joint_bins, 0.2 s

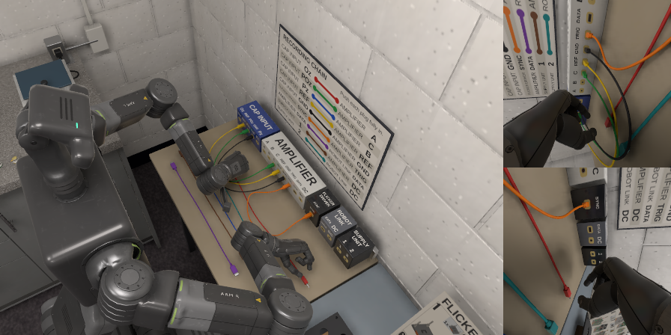R joints 69 34 -111 107 11 -97 69, 458 -238 51, 13 -69 -71, 99 12 7, 10, tips 15 29 124, 15 65 125, 6 43 74, -10 41 66, -21 39 59. L joints 70 28 -112 104 14 -100 71, 458 203 53, 13 70 -70, -99 12 -7, 10, tips 15 -29 124, 15 -65 125, 6 -43 74, -10 -40 66, -21 -39 59. Torso joints 354. Base. Camera 80 -592 1209, 30 52 -80, 87 -49 0

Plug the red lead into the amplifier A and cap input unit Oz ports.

123 124 131 118 132 123 134 26 128 128 128 128 128 128 128 128 128 128 128 128 128 128 128 122 120 132 115 135 121 136 27 128 128 128 128 128 128 128 128 128 128 128 128 128 128 128 128 128 128 128
